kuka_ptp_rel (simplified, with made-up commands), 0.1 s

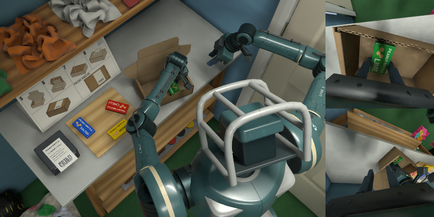R joints 87 57 -88 99 94 -62 -13, 531 -213 160, 29 38 -88, -80 60 -1, 34. L joints 63 -8 -64 51 43 -88 54, 562 -55 27, 18 1 -98, -5 100 0, 45. Torso joints 340. Base. Camera -180 341 1360, 42 -21 -88, -39 -92 3

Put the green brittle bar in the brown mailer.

L: PTP_REL {A1 -0.02, A2 0.03, A3 0.01, A4 0.05, A5 -0.01, A6 -0.01, A7 0.01}
L: GRIP(59.6)
